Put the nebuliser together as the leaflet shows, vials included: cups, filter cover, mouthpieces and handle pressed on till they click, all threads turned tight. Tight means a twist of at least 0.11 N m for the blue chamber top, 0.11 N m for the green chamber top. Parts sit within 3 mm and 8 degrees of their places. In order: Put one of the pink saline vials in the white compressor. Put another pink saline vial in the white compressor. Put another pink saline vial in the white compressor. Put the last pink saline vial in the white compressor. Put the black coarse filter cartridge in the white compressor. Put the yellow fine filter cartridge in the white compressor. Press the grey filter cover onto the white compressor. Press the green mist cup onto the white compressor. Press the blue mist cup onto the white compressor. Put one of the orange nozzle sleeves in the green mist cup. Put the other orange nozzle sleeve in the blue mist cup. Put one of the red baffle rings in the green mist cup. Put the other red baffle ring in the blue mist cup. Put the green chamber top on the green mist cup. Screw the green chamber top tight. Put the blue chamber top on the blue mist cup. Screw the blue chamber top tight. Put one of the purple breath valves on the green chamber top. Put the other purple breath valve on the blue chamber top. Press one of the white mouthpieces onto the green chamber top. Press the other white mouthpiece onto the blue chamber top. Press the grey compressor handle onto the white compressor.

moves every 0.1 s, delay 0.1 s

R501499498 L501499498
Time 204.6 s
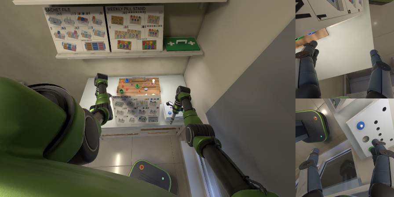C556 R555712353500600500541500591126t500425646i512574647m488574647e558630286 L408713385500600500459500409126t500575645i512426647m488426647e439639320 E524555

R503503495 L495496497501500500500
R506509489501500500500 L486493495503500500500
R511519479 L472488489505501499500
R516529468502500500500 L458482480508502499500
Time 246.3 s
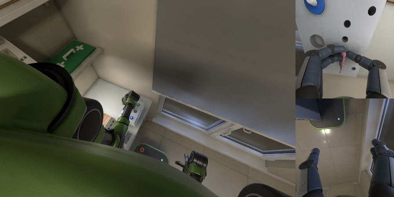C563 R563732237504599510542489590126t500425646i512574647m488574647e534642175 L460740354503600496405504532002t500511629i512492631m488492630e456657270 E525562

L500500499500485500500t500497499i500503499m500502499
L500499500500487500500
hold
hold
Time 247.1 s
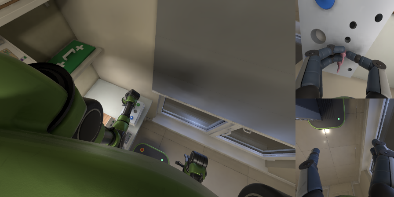C563 R563732237504599510542489590126t500425646i512574647m488574647e534642175 L460740354504600497402504517001t500510629i512492631m488492631e456657272 E525562

L500503499t500505500i500494500m500494500
Lt500505500i500494500m500494500
L499500499t500505501
L499499500t500505501m500499500
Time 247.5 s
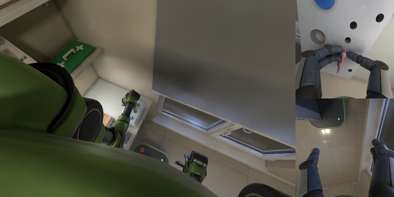C563 R563732237504599510542489590126t500425646i512574647m488574647e534642175 L460740354504600497402504517011t500514628i512486631m488485630e456657273 E525562

Lt500505502i500499500
Li500501500
Li500501500
L500500499
Lt500501501
L500500499t500497501i500504500m500504500
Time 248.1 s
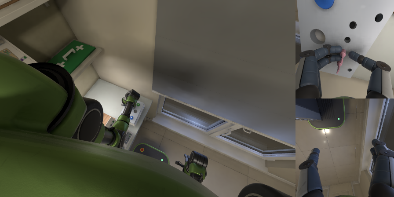C563 R563732237504599510542489590126t500425646i512574647m488574647e534642175 L460740354504600497402504517015t500517629i512486631m488486630e456657272 E525562

L500499499t500496500i500505500m500505500
Lt500495500i500505500
L500498500t500495500i500505500m500505500
Lt500495500i500505500m500505500
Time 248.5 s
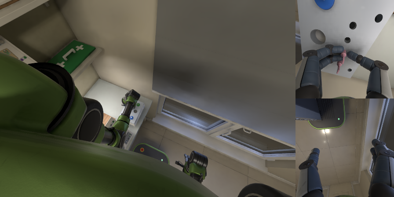C563 R563732237504599510542489590126t500425646i512574647m488574647e534642175 L460740353504600497402504517005t500512630i512491631m488490630e456657272 E525562

Lt500495500i500505500m500505500
Lt500499499i500501499m500500499
L500500499501504500500t500499498m500500499
L500500500501508500500
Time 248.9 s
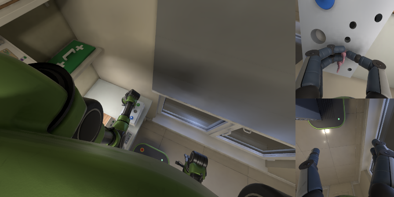C563 R563732237504599510542489590126t500425646i512574647m488574647e534642175 L460739354504600497402504518002t500511630i512492631m488492630e456657272 E525562

L500500499500511500500t500497499i500503499m500502500
L500500500500511500500t500497499m500502499
hold
hold
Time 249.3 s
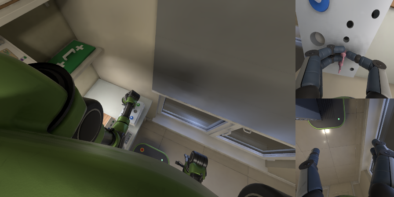C563 R563732237504599510542489590126t500425646i512574647m488574647e534642175 L460740354503600497404504529001t500510629i512493631m488492630e456657270 E525562

hold
hold
L500501499t500499499i500500499m500499500
L500502499t500503500i500496499m500496500
L500503499t500505500i500493499m500494500
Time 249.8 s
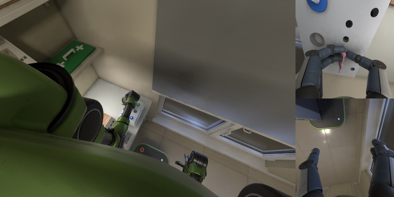C563 R563732237504599510542489590126t500425646i512574647m488574647e534642175 L460740354503600497405504530001t500510629i512492631m488492630e456657270 E525562

L500503500t500505500m500494500
L499501500t500505501i500494501m500495501
L499499500t500505501
Lt500505502i500499500m500499500
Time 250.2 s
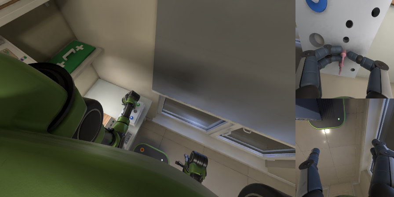C562 R563732237504599510542489590126t500425646i512574647m488574647e534642175 L460740354503600497405504530011t500514628i512485630m488486631e456657271 E525562

hold
Li500501500
L500500499
hold
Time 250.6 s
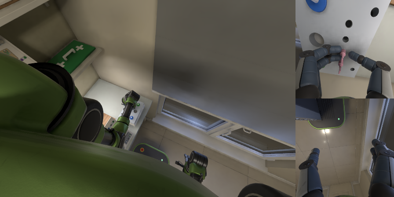C563 R563732237504599510542489590126t500425646i512574647m488574647e534642175 L460740354503600497405504530015t500517629i512485631m488485631e456657270 E525562

L500500499
L500495499t500501502
L500487499t500500502
L500474500t500504501i500496500m500496500
L499461500t500503499
